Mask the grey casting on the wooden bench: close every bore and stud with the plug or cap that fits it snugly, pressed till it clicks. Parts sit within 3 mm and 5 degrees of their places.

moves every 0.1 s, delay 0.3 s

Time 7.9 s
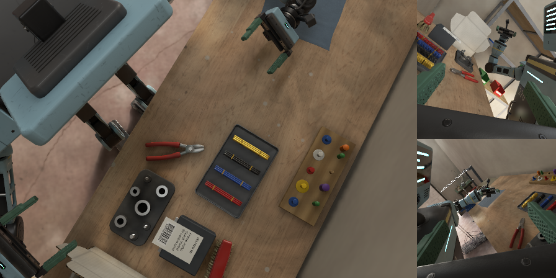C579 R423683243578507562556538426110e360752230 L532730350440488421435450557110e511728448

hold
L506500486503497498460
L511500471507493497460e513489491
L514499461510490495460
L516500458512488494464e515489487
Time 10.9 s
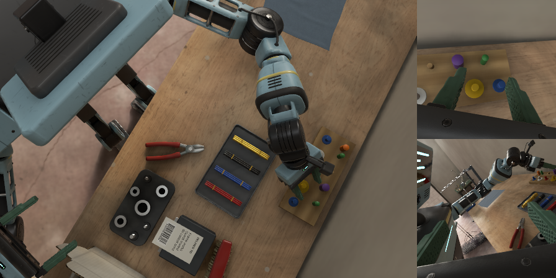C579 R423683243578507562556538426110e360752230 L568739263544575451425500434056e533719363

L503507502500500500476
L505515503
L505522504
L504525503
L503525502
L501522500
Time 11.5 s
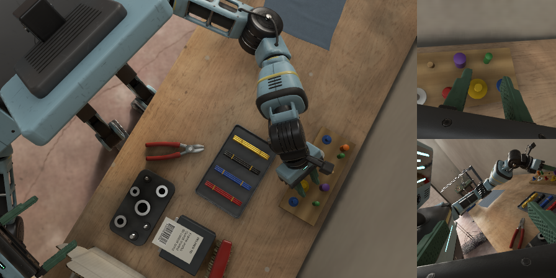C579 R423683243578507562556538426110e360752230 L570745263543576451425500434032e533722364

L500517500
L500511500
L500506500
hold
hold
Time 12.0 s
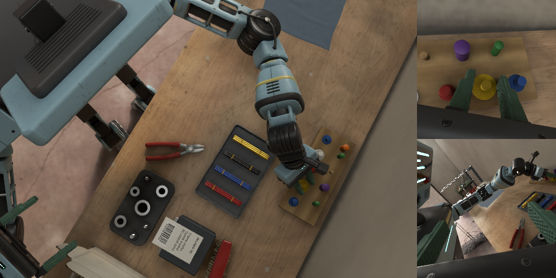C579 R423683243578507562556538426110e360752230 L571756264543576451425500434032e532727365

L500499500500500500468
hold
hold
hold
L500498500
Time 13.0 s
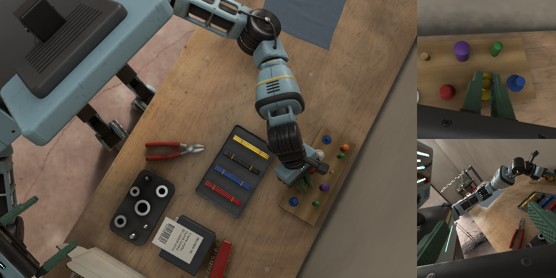C579 R423683243578507562556538426110e360752230 L570750264544575451425500434012e533724365

L453480494500507500500
L448490494500508500500
L447495494500509500500
L446499493500511500500
L446500493500511500500
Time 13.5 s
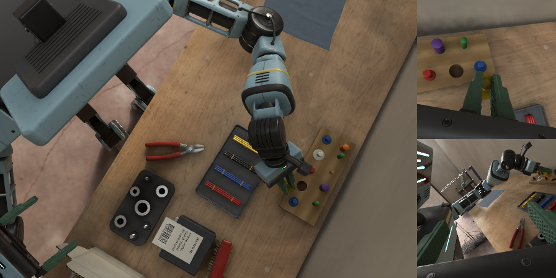C579 R423683243578507562556538426110e360752230 L546736261537575446417500444012e533720363

L446500493500511501500e496499490
L446500493500512501500e495499488
L446499494500512500500
L445501494501512500500
L445500493500512500500
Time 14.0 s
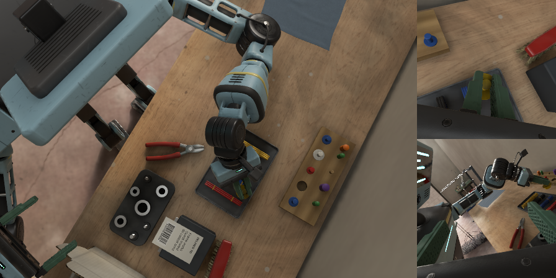C579 R423683243578507562556538426110e360752230 L520736257526575440408500460012e531721358

L446499493500512500500
L446500494500512500500
L446500494500511501500
L446500494500510501500
L447500493500510500500
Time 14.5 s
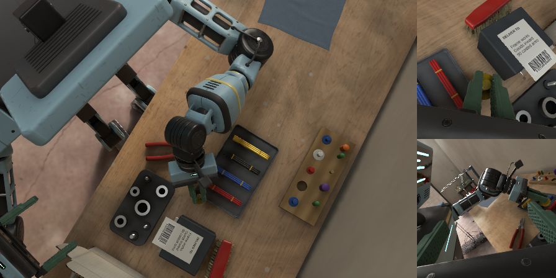C579 R423683243578507562556538426110e360752230 L490736253513576436402501482012e525721347

L447502493500509500500
L450506494500507500500
L464512496500505500500
L480516498
L492512499
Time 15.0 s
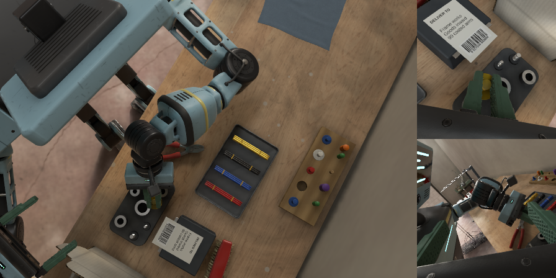C579 R423683243578507562556538426110e360752230 L461737249501576435400500498012e514722333

L497505500500501501500
hold
hold
L501505495
L501511490
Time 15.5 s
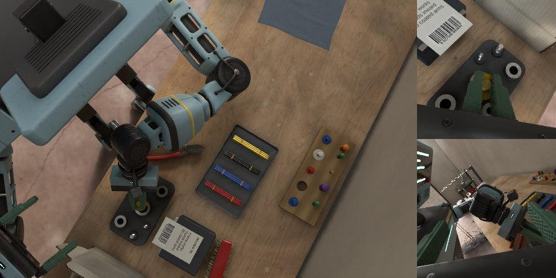C579 R423683243578507562556538426110e360752230 L456742248499576435400500501012e512725331

L501516492
L500517497
L500514500
L501510501
L500509500
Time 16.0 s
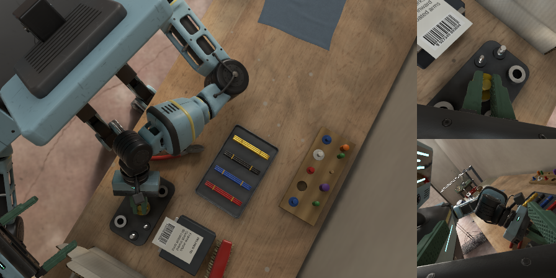C579 R423683243578507562556538426110e360752230 L456748245499576435400500501012e510728331

L500510500
L500511500
L501512500
L501514500500499500500
L501515500
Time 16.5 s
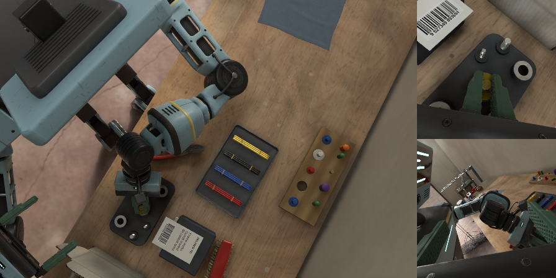C579 R423683243578507562556538426110e360752230 L456753246499575434400500502012e510731333

L502506500e500497499
L502498500
L502496500
hold
hold
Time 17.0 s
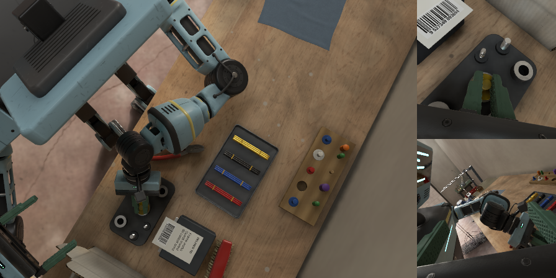C579 R423684243578507562556538426110e360752230 L456753246499575434400500501012e511730333

hold
L502495500500500500520
hold
hold
hold
L499498500
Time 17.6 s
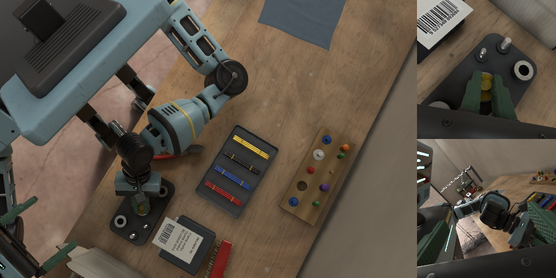C579 R423683243578507562556538426110e360752230 L456752246499576435400500501032e511730333

L500484500
L504472500500499499500
L521475501500497499500
L540485502500495500500
L552493503500493500500
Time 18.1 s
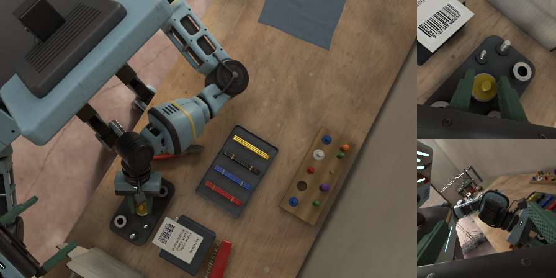C579 R423683243578507562556538426110e360752230 L456747246499576435400500501032e511726331

L554498503500491500500
L554500502500490500500
L553501502500490500500
L554501503499489500500
L554501503499488500500
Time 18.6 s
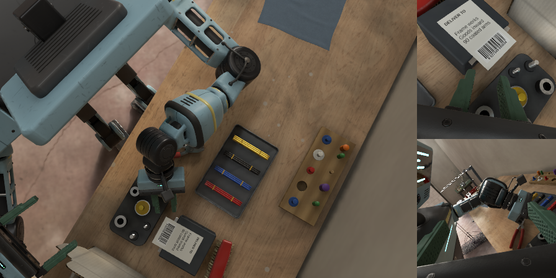C579 R423683243578507562556538426110e360752230 L480741247508576435401500488032e521724342

L554500503500488500500e511495516
L554500503500489500500
L554500503500489500500
L554500503500488500500
L553500502500488499500
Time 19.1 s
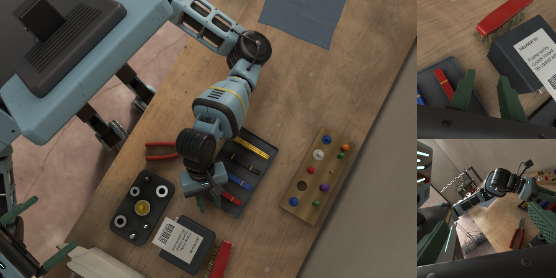C579 R423683243578507562556538426110e360752230 L509741249521575437405500468032e527723352

L553500502500489499500
L554500503500490500500
L554501503500491500500
L552502503499491500500
L549504503499492499500
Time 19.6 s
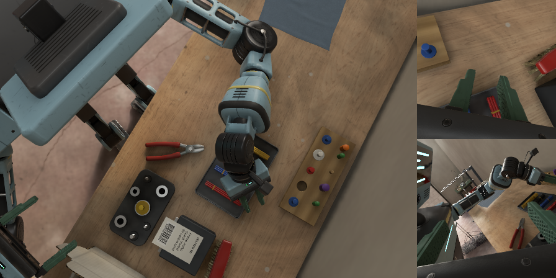C579 R423683243578507562556538426110e360752230 L538741251534575443414500449032e530721356

L536510502500495499500
L521515501500497500500
L509512500
hold
hold
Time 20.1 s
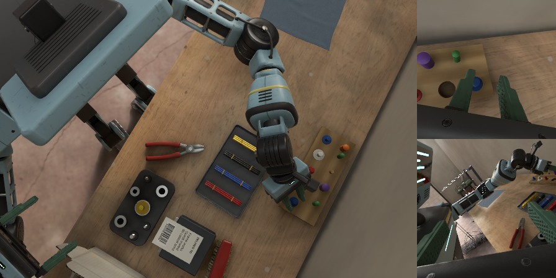C579 R423683243578507562556538426110e360752230 L562744253541575448421500438032e530721356

hold
L499511500
L499522500
L500524500
L501517500
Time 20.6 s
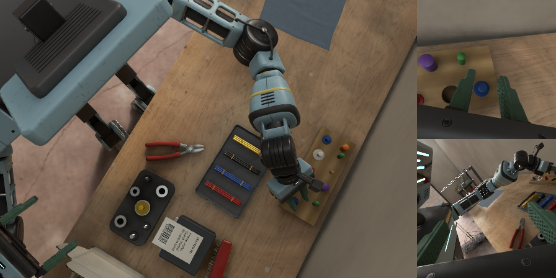C579 R423683243578507562556538426110e360752230 L564748253541575448422500438032e529723356

L500509500
hold
hold
L500501500500500500468
hold
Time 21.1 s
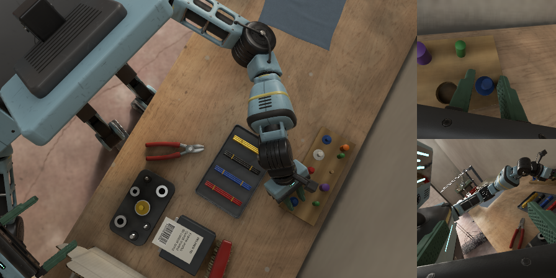C579 R423683243578507562556538426110e360752230 L564756253541575448422500438032e529727357

hold
hold
L500497500
L499485500
L496470499
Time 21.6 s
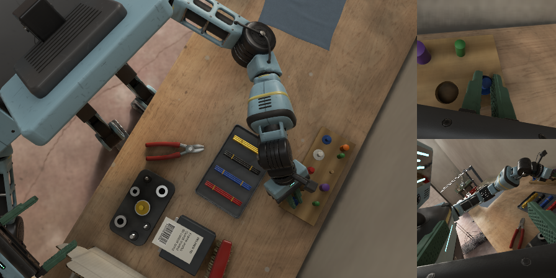C579 R423683243578507562556538426110e360752230 L564756253541575448422500438013e529727357

L484461498500502500500
L470461498500504500500
L458470497500506499500
L449481495500508500500e500491497
L444491495501509500500e498496495
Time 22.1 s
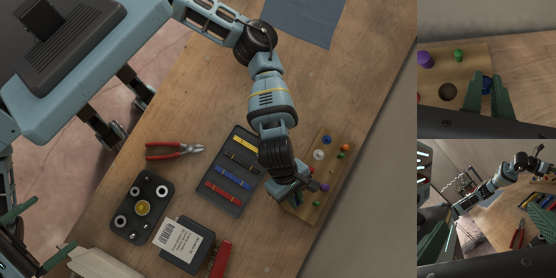C579 R423683243578507562556538426110e360752230 L559743252540575447421500439013e530720355

L443497495501510500500
L443500495500511500500
L444500495500511501500
L443500495500512501500
L442500494500512500500
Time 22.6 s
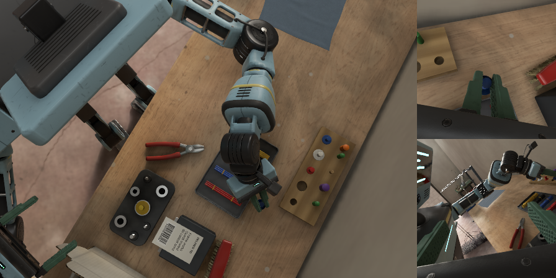C579 R423683243578507562556538426110e360752230 L530736249532575442412501453013e528719352

L442500494500512500500
L443500495500513500500
L443500495500513500500
L443500495500512500500
L443500495500511500500
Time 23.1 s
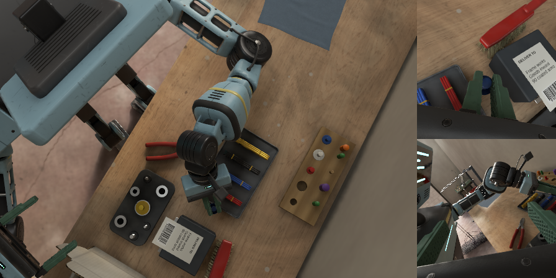C579 R423683243578507562556538426110e360752230 L499736246518575436404500473013e523721344

L443500495500511501500
L443500495500511501500
L443500495500510500500
L444502495500509500500
L447505496500508500500
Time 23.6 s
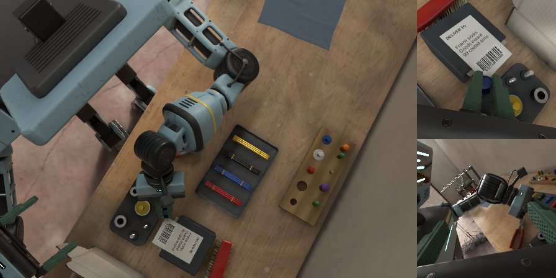C579 R423683243578507562556538426110e360752230 L468736243504575434400500495013e513721332

L462512497500505500500
L477517498500503500500
L490513499e497504499
hold
hold
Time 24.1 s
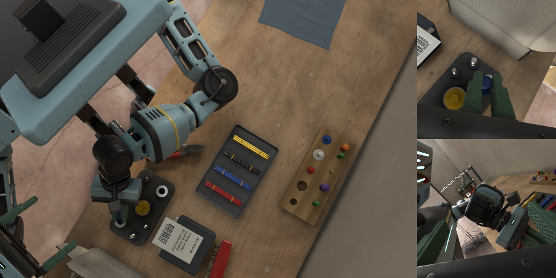C579 R423683243578507562556538426110e360752230 L443740240495575434400501508013e502723323

hold
L500504493
L500509487500500501500
L499515489
L500518496
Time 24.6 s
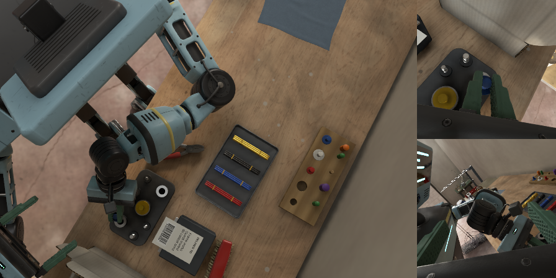C579 R423683243578507562556538426110e360752230 L441742240494575434400500509013e501723322

L500515500
L500510500
L500509500
L500510500
L500511500
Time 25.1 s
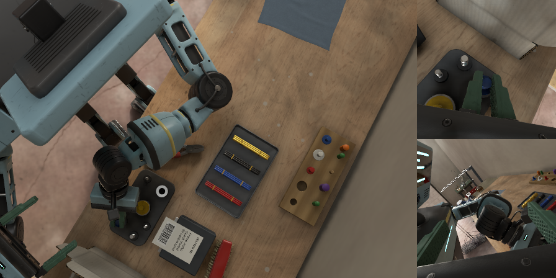C579 R423683243578507562556538426110e360752230 L441750236494575434400500509013e500727323

L501512500
L501513500
L501514500
L501506500
L501497500
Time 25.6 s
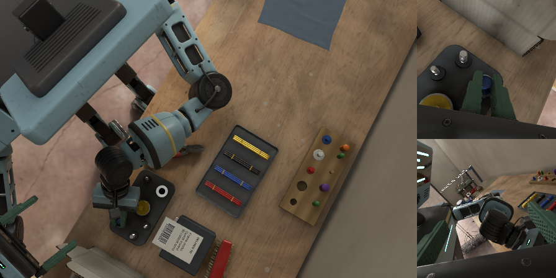C579 R423683243578507562556538426110e360752230 L441753236493574433400500510013e500729324

L501495500
hold
hold
hold
L501495500499499500519
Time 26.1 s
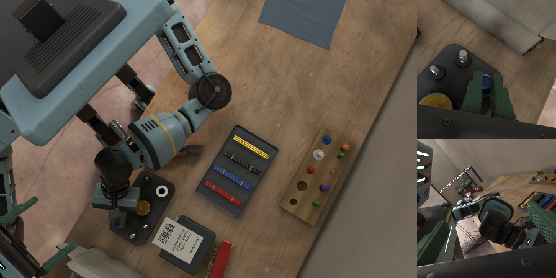C579 R423683242578507562556538426110e360752230 L441753236494575435400500509013e500728323

hold
L501495500499500500500
hold
L500497500
L501484500
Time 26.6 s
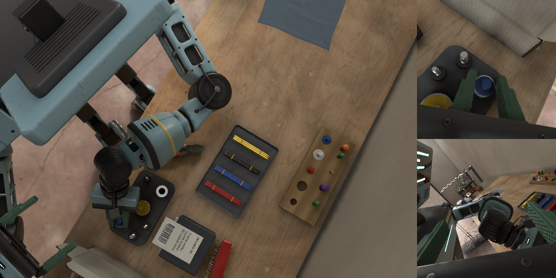C579 R423683243578507562556538426110e360752230 L441752236494575434400500509032e500728323

L505471502
L521474509500497500500
L540486516500494500500
L550495519500492500500
L552499520501491500500
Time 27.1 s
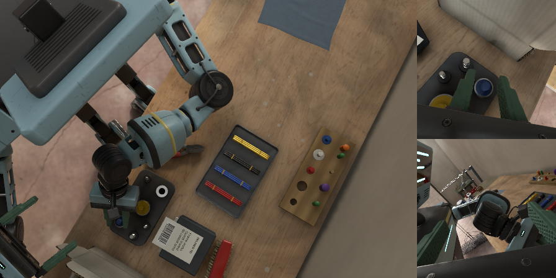C579 R423683243578507562556538426110e360752230 L445743238495575434400500507032e503723324

L552500520501491500500
L552501520500490500500e528499531
L552501520500489500500
L552500521501489500500
L552500521501489500500
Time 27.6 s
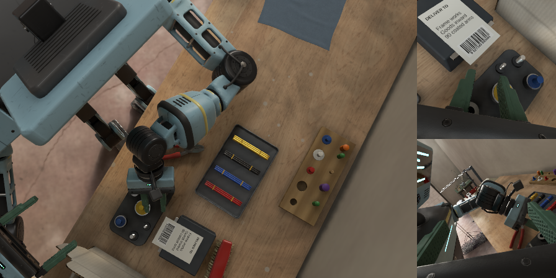C579 R423683243578507562556538426110e360752230 L472742249506575434400500491032e519724339

L551501520501488500500
L551501520501487500500
L552501520501487500500
L553500520500487500500
L552500521500487500500e512496531
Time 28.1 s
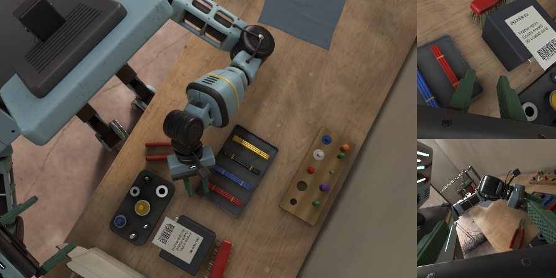C579 R423683243578507562556538426110e360752230 L500742261520576438405499469032e529725356

L552500521501487500500
L552500520501488499500
L552500520500488500500
L552500521500488500500
L552500521501488500500
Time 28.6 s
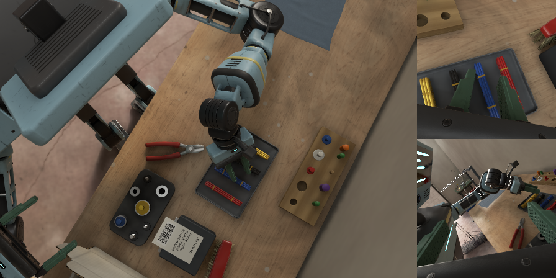C579 R423683243578507562556538426110e360752230 L529741273534576444415500447032e535723372

L552501520501488500500
L552501520500488500500e503495518
L551500521500489500500e502495516
L551499521500490500500e502494514
L551500520500491500500
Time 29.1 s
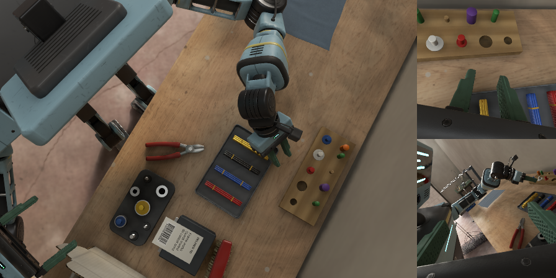C579 R423683243578507562556538426110e360752230 L557742284545576454429500430032e537722383

L551502520500491499500
L549504520500492499500
L536511514500495500500
L521515508500497500500
L509511504
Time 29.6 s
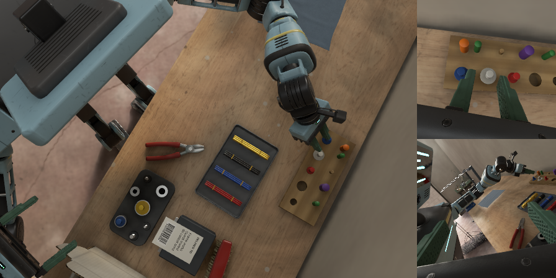C579 R423683243578507562556538426110e360752230 L584742296552576462442500419032e537720389

hold
L500501500
hold
hold
hold
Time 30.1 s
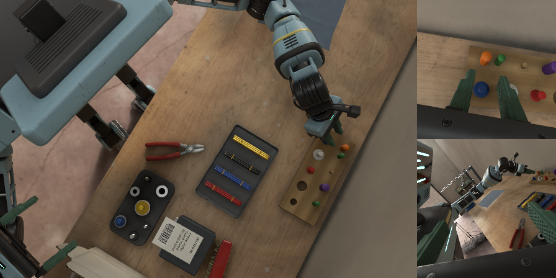C579 R423683243578507562556538426110e360752230 L590747298553576464444500417032e537722390

L499510501
L498520501
L499523501
L500518500
L500509500
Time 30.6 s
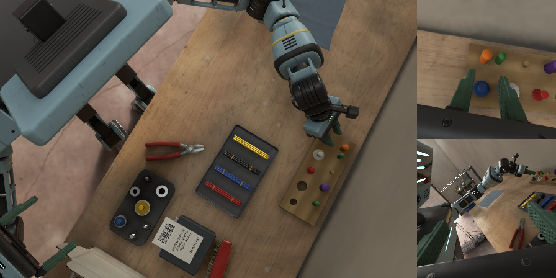C579 R423683243578507562556538426110e360752230 L590751299553576464444500417032e537724390

L499503500
hold
L500500500500500500469
hold
hold
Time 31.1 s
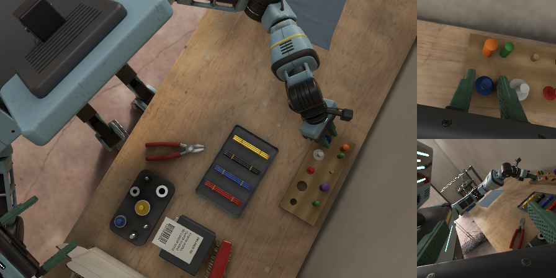C579 R423683243578507562556538426110e360752230 L589756299553576464444500417032e536726391

hold
L500498500
L500485500
L497471499
L482467495500502500500
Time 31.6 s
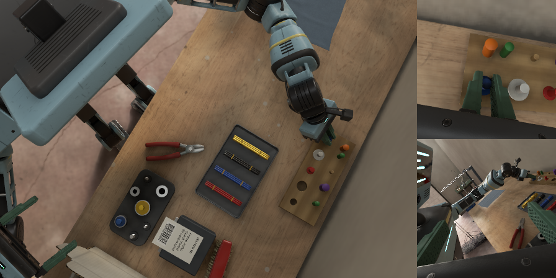C579 R423683243578507562556538426110e360752230 L589756299553576464444500417013e536726391

L465472489501505500500
L454483485501508500500
L449493483500509500500e500498496
L447499483500510500500e500500495
L446500482500511500500e499503490
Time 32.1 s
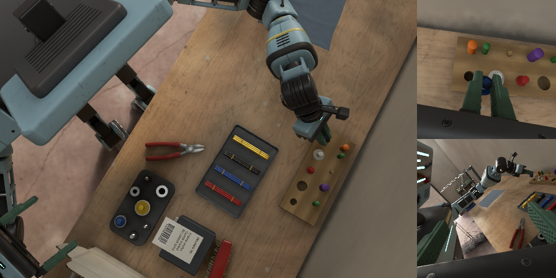C579 R423683243578507562556538426110e360752230 L574742293550576459437500422013e537721389

L446501482500512501500e499503488
L447500482500512501500
L446500482500513500500
L446500482500514500500
L446500482500513500500
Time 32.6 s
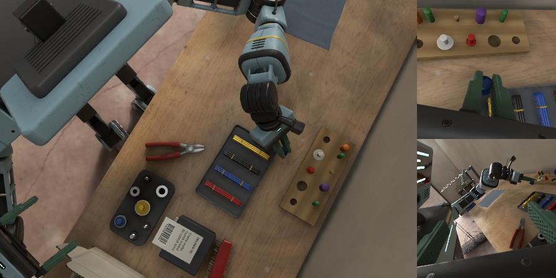C579 R423683243578507562556538426110e360752230 L548742284542576451424500436013e537722384

L446500482500513500500
L446500483500513500500
L446500483500514501500e493500473
L446500482500513501500e492499471
L446499482500512500500
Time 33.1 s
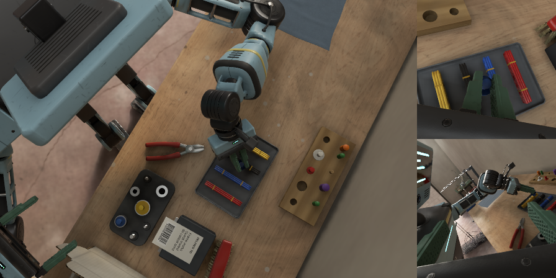C579 R423683243578507562556538426110e360752230 L518742274529576442410501456013e534724371

L446500482500512500500
L446500483500511500500
L447500483500510500500
L449500483500509501500
L458499486500507501500
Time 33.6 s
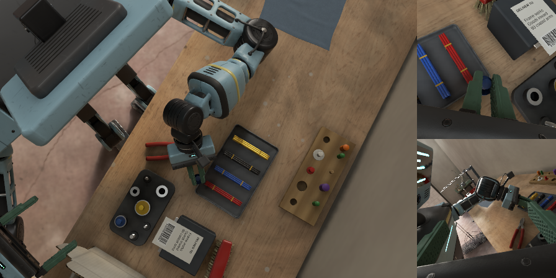C579 R423683243578507562556538426110e360752230 L489742264515576437402500478013e528725354

L469499490499505500500
L484500495
L495500499500501500500
L500500500
hold
